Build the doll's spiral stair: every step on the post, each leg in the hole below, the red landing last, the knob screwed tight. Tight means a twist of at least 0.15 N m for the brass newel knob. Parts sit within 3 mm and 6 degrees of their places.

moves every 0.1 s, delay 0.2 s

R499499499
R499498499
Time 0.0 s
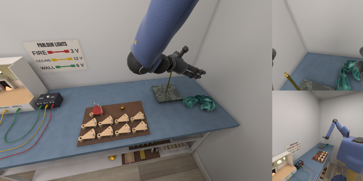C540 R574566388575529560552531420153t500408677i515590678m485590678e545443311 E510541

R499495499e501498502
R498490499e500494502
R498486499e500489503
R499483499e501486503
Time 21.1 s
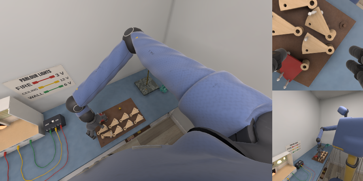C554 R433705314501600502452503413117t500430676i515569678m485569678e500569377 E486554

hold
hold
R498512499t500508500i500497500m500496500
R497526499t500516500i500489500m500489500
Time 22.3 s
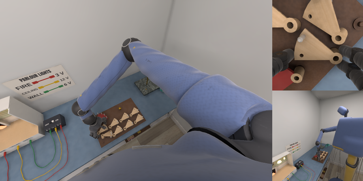C554 R431723315501600503456503410081t500446677i515550678m485548678e498582374 E486554

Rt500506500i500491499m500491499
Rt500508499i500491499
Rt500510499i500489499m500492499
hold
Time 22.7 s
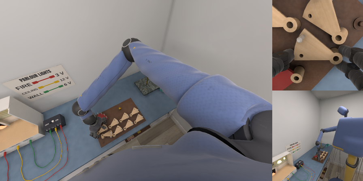C554 R431723315501600503456503410078t500446677i515548678m485545678e499582374 E486554

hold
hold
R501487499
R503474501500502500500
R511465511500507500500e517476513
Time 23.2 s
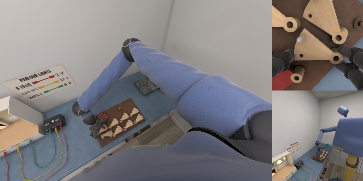C554 R431721315501600503456503410077t500447676i515548678m485544678e499581375 E486554

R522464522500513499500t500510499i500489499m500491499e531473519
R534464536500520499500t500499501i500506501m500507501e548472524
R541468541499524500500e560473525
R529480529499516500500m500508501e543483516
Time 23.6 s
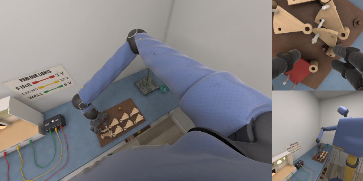C554 R440707324501600503441503419059t500456676i515538677m485538677e511570382 E486554

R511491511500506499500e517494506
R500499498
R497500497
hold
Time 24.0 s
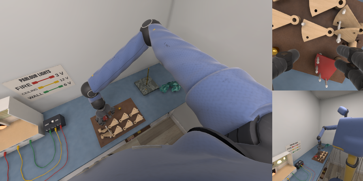C554 R446701331501600502430502429070t500453677i515545678m485545678e520566385 E486554

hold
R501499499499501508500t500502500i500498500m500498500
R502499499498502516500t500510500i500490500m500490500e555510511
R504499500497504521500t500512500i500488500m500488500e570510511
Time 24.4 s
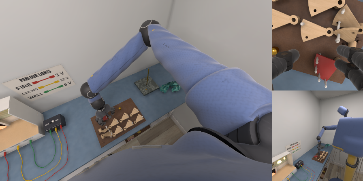C554 R447702331498600502429500429069t500454677i515545678m485545678e525566386 E486554

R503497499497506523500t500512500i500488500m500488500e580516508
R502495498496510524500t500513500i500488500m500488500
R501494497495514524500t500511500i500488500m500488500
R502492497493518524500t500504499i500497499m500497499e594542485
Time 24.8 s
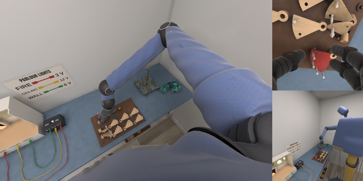C554 R447701331469595500427476436040t500469677i515531678m485531678e553573389 E486554

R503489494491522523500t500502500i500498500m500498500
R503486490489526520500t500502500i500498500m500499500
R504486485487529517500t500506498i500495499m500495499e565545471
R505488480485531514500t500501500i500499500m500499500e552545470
